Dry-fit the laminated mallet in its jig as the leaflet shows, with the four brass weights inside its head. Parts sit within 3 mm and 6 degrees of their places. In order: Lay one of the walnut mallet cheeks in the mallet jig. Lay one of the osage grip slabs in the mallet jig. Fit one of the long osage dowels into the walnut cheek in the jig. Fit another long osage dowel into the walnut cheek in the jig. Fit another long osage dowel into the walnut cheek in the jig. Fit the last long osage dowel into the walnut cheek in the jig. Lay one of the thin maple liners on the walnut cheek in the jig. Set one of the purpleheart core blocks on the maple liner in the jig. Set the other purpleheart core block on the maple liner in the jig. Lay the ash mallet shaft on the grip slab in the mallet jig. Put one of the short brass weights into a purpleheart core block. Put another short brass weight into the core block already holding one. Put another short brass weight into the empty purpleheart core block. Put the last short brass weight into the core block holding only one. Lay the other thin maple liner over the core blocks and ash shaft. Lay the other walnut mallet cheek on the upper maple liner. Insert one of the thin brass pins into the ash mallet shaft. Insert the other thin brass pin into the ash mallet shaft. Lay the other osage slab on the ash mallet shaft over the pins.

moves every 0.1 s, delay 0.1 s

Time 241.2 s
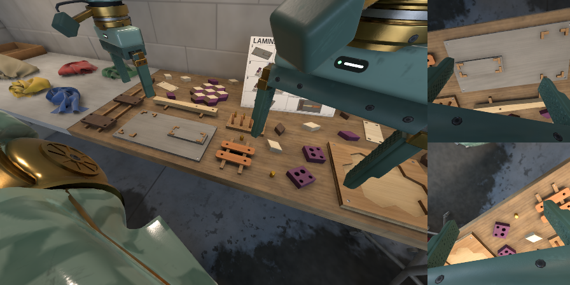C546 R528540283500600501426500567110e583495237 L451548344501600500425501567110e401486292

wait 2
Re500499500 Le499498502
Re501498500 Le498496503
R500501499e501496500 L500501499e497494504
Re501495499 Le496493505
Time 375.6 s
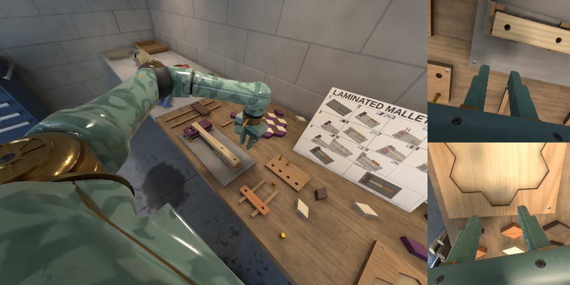C546 R630606219500600500567500574048e612538150 L537614349500600501437499577026e469544347

L542504452499501499500
L540507455
L532511464
L520516476
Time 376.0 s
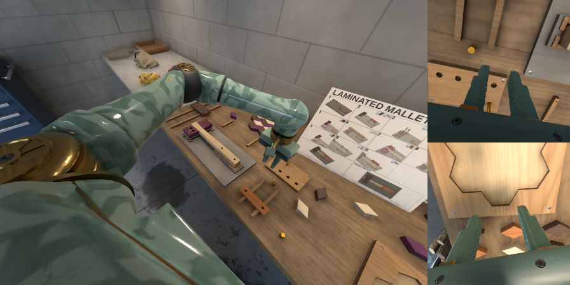C546 R630606219500600500567500574048e612538150 L555616329500600500438500578026e487546341

L510515488
hold
hold
hold
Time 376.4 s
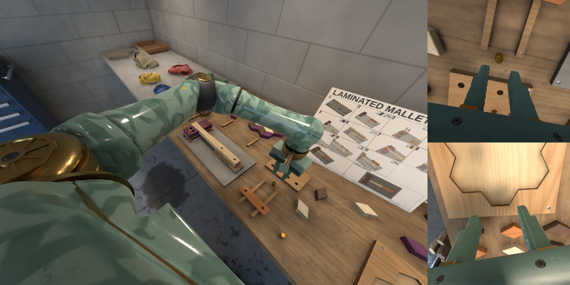C546 R630606219500600500567500574048e612538150 L559621324500600500437500578026e490548339

hold
L499509500500500500505
L499519500
L499524499
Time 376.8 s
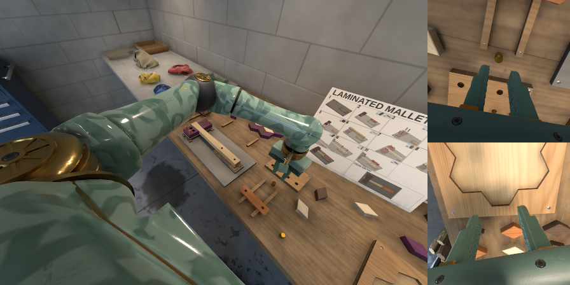C546 R630606219500600500567500574048e612538150 L559624324500600500437500578031e490551339

L499524499
L499521499
L499515500
L500507500
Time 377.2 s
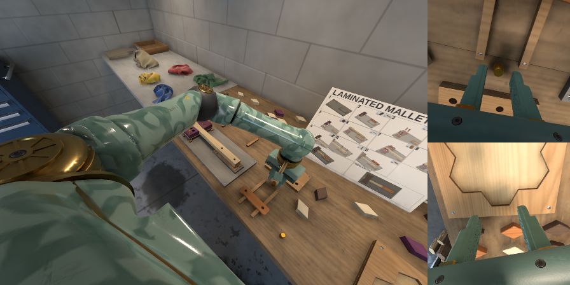C546 R630606219500600500567500574048e612538150 L559633324500600500437500578031e491556337

hold
hold
L499499500500500500469
hold
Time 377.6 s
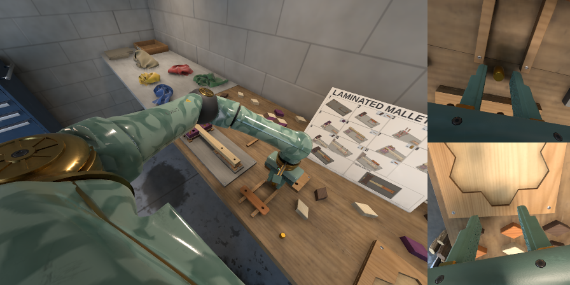C546 R630606219500600500567500574048e612538150 L559635324500600500437500578020e491557337

hold
L500500499
L500497499
L500483500
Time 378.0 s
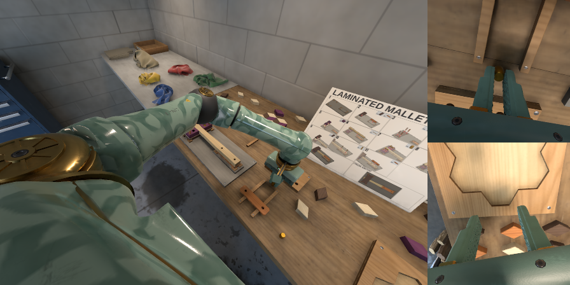C546 R630606219500600500567500574048e612538150 L559634324500600500437500578013e491557337

L500469501
L497465503
L491469507500500500500
L478476518
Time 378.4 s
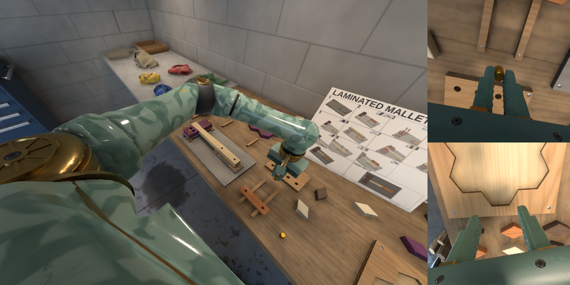C546 R630606219500600500567500574048e612538150 L557621326501600500437500578013e488548340

L464482529
L455486537
L451490540
L450493541
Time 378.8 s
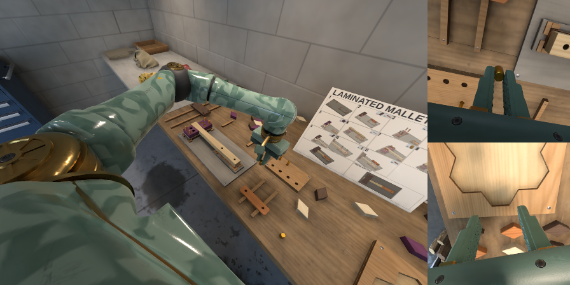C546 R630606219500600500567500574048e612538150 L540615340501600500438501578013e469544347

L449495541
L449496541
L449497541
L449498541
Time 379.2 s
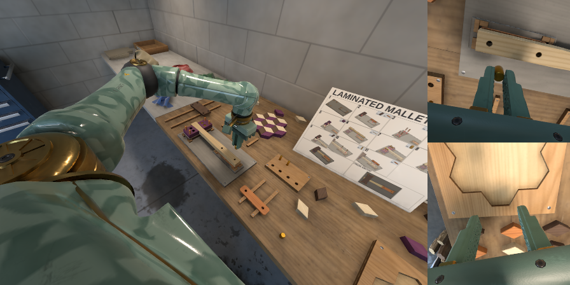C546 R630606219500600500567500574048e612538150 L520613356501600500438501578013e452544348

L449498541
L449497541
L450497541
L449497541
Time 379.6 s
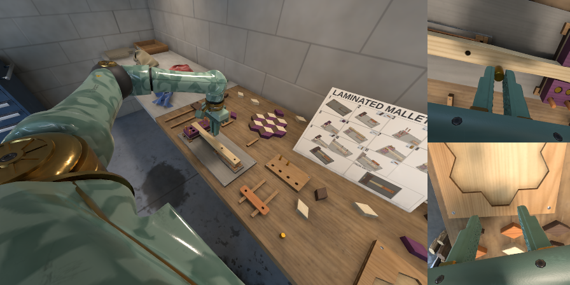C546 R630606219500600500567500574048e612538150 L496612377501600500438501578013e431544345

L450498541501500501500
L452501539e489498497
L458507534
L473515522
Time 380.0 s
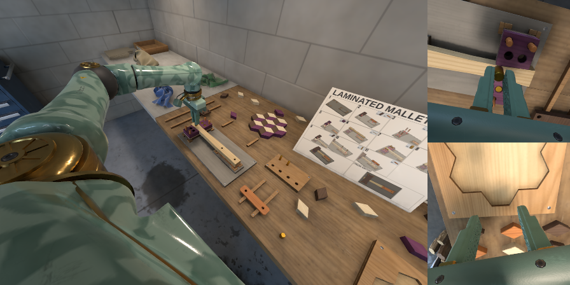C546 R630606219500600500567500574048e612538150 L476613393501600500438500578013e425544343

L487520510
L497514503
L500505500
hold
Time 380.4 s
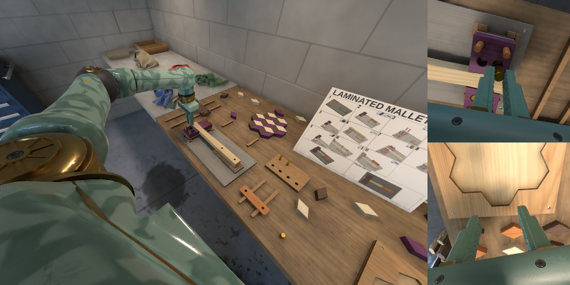C546 R630606219500600500567500574048e612538150 L472619396500600501438499578013e426546343

hold
L501506499
L501513498501500500500
L499515499
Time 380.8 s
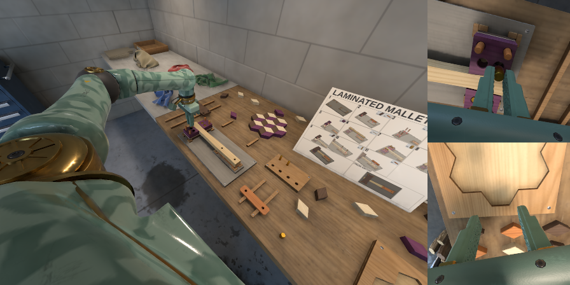C546 R630606219500600500567500574048e612538150 L472622396500600501438499578013e426547343

L498512499
L499507499
hold
hold
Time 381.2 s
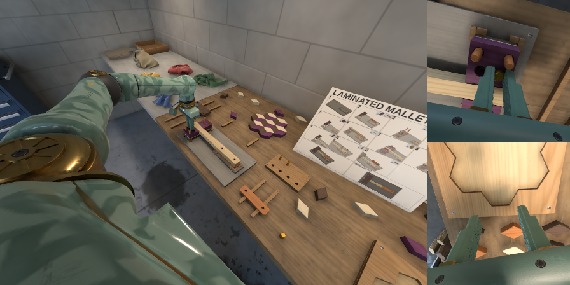C546 R630606219500600500567500574048e612538150 L472625396500600502438499578013e426548343

L500499500
L500499500500500500513
hold
hold
hold
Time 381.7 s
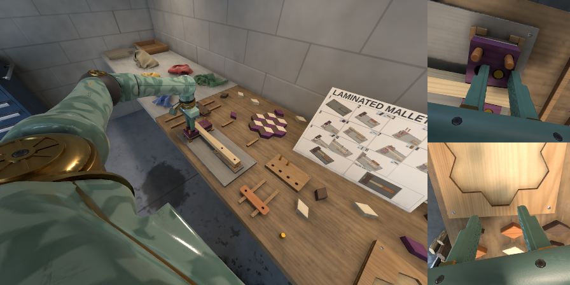C546 R630606219500600500567500574048e612538150 L472625396500600502438499578026e426548343

L500497500
L500484500
L500470499
L503468495
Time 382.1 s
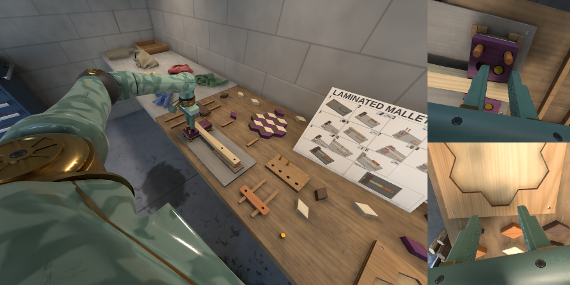C546 R630606219500600500567500574048e612538150 L472618396500600502438499578026e425546342

L509474488
L519483475
L529491462
L534498453
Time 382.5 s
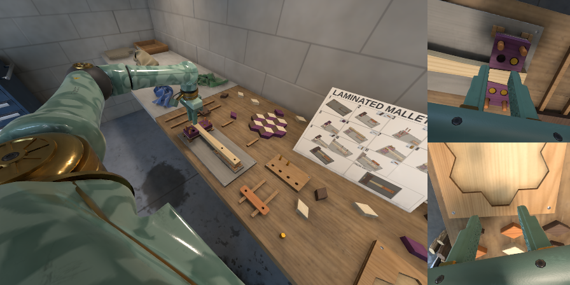C546 R630606219500600500567500574048e612538150 L480610385500600502438498578026e422544341

L537501449e506496503
L538502448
L539502448
L539502447
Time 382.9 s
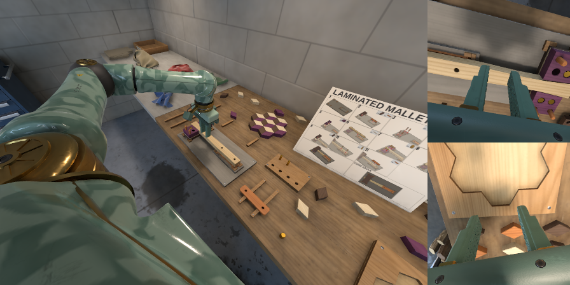C546 R629605218500600500567500574048e612538150 L494610366500600502438498578026e425542343

L539502447
L538502447
L538502447
L539502447498500499500
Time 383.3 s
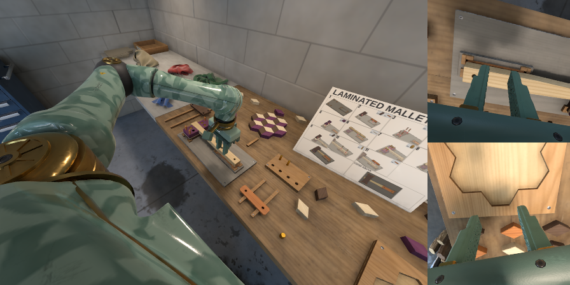C546 R629605218500600500567500574048e612538150 L512612340499600502438498578026e442543347

L539502447
L538502448
L538501448
L538501447
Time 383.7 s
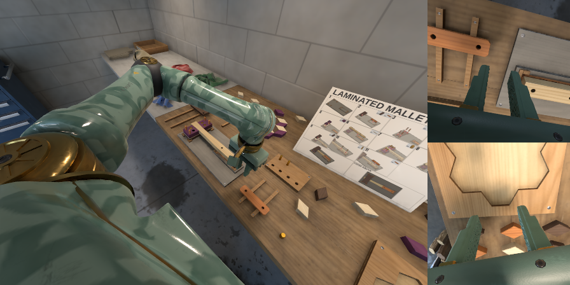C546 R629605218500600500567500574048e612538150 L529612318500600501437499578026e465543348

L538502447
L538502447
L538502448499500499500
L536504450
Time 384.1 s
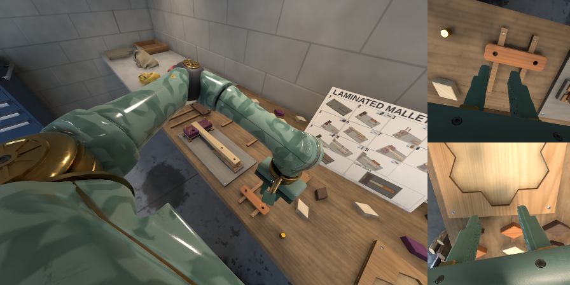C546 R629605218500600500567500574048e612538150 L545613295499600500437499578026e490542339

L532508455
L523514469
L513517483
L505511494
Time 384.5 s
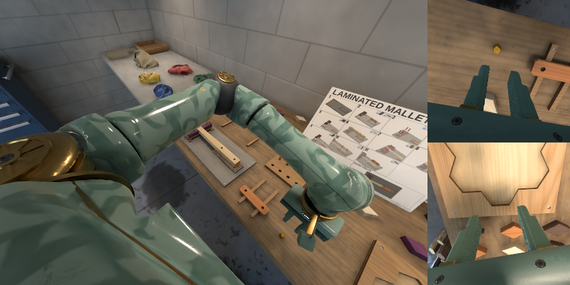C546 R629605219500600500567500574048e612538150 L555619281499600500437500578026e505546330

L501503499
hold
hold
L497510499500500500505
L495521498
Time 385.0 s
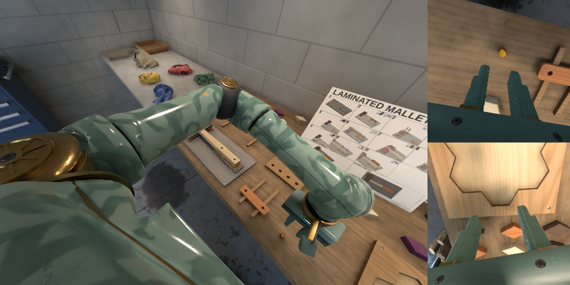C546 R629605219500600500567500574048e612538150 L555620281500600500437500578026e505548329

L494526498
L494526498
L496522499
L498516499
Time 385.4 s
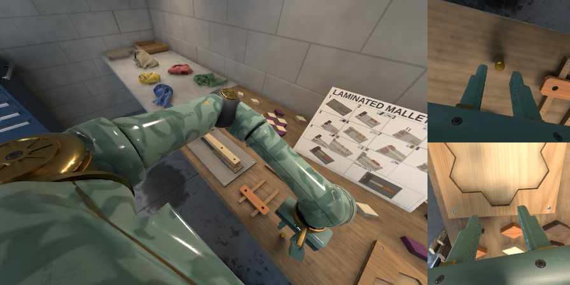C546 R629605218500600500567500574048e612538150 L553631280500600500437500578031e504555328

L499509499
hold
hold
hold
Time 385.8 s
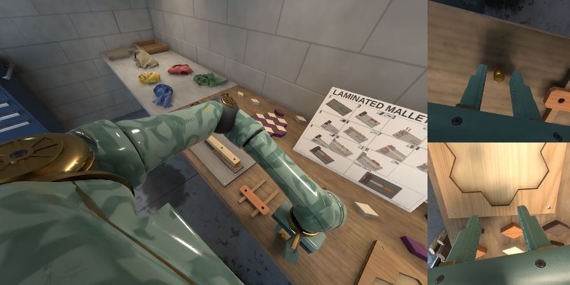C546 R629605218500600500567500574048e612538150 L553635279500600500437500578031e504557328

L500499500500500499469
hold
hold
hold
L499491500
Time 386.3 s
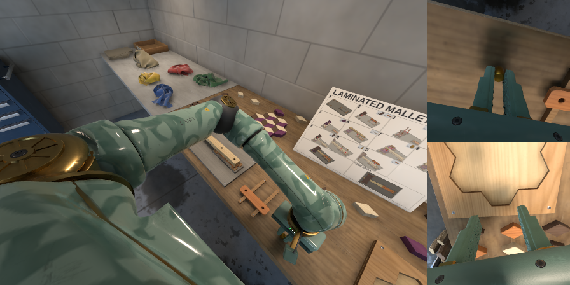C546 R629605218500600500567500574048e612538150 L553635279501600500437501578013e504557328

L500475500
L499465502
L497466504
L490473514
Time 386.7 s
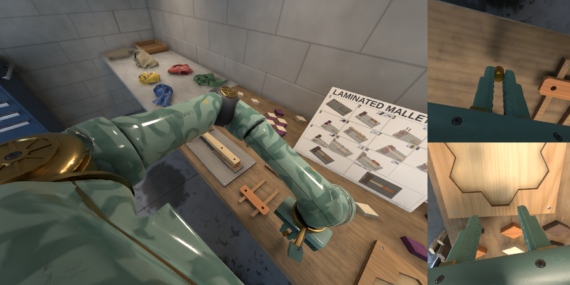C546 R629605219500600500567500574048e612538150 L552624280501600500437501578013e503548331

L480481529e471489522
L471488542
L465492549
L462495552500500501500
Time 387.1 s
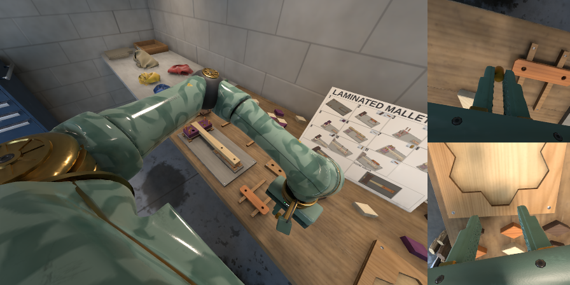C546 R629605218500600500567500574048e612538150 L543616294501600499437501578013e486544341

L462496553
L463496554
L463496553
L462496553
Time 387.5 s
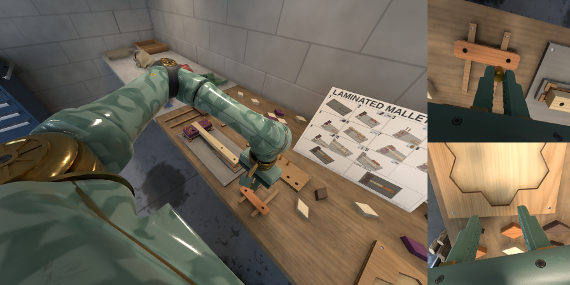C546 R629605218500600500567500574048e612538150 L527614317501600499437501578013e460542348

L462496553
L462496553
L462496553
L463496553
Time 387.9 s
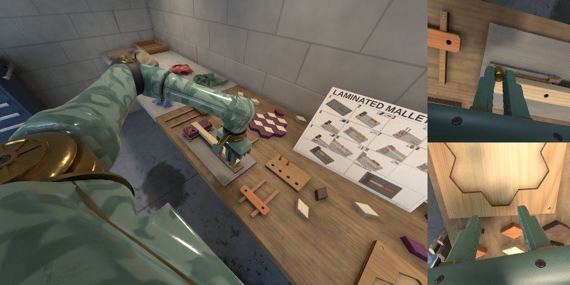C546 R629605218500600500567500574048e612538150 L511613340501600499437501578013e438542347

L463496552
L463496552
L463496552
L463496553
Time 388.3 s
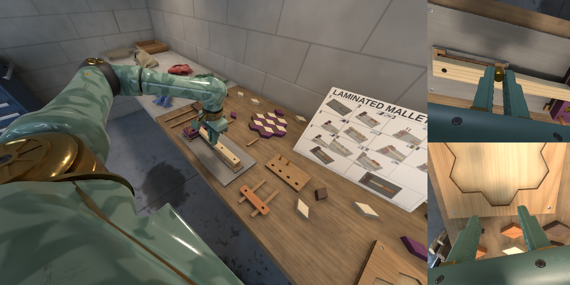C546 R629605218500600500567500574048e612538150 L496611363502600499438501578013e425542343

L462496553
L464500550501500501500
L468508545
L477517533
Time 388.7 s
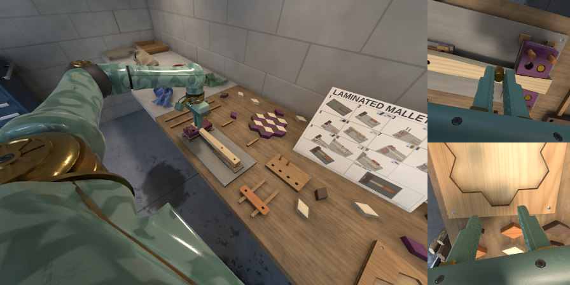C546 R629605219500600500567500574048e612538150 L480611385501600499438501578013e423543342

L489524516
L498520505
L501510500
hold
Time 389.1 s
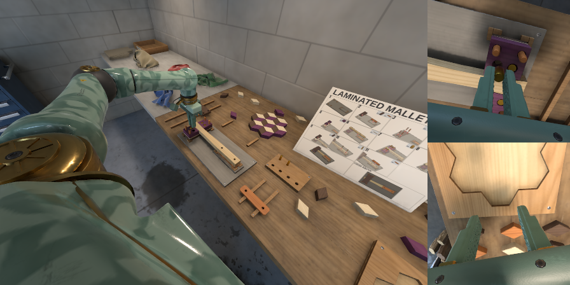C546 R629605218500600500567500574048e612538150 L475619392501600500437500578013e425546342

hold
hold
L501505499500500498500
L501511499500500497500
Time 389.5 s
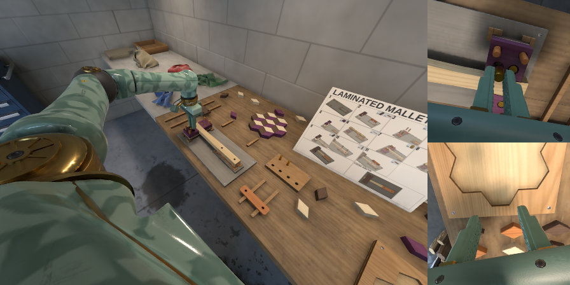C546 R629605219500600500567500574048e612538150 L476620391502600500437501578013e424546342

L499513499
L499512500
L499507500
hold
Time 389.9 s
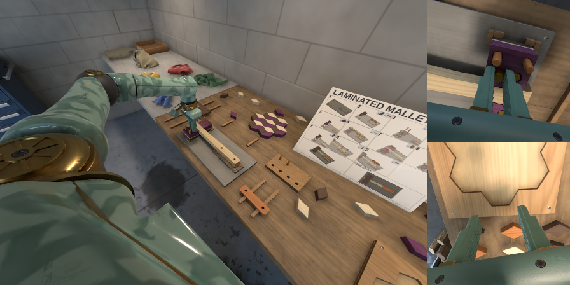C546 R629605218500600500567500574048e612538150 L476625391503600500438502578013e425548342

L500500499501500500500
hold
hold
L500500500499500500513
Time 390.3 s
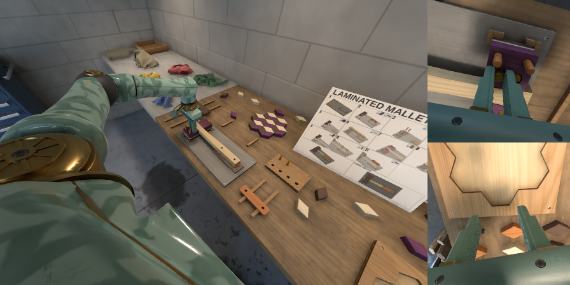C546 R629605219500600500567500574048e612538150 L476625391503600501437501578013e424548342

hold
hold
hold
L499497500
L500483500
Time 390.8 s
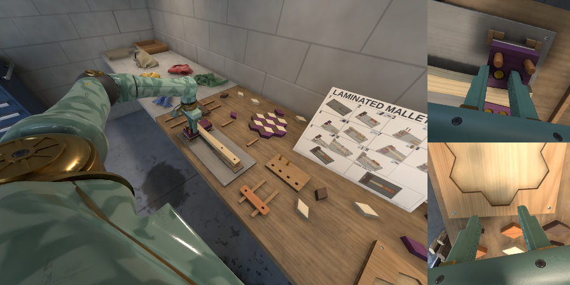C546 R629605218500600500567500574048e612538150 L475624391503600500437502578026e425548342

L500470499500499500500e495487499
L500471496500491500500
L501479493500482500500
L502490489500473501500
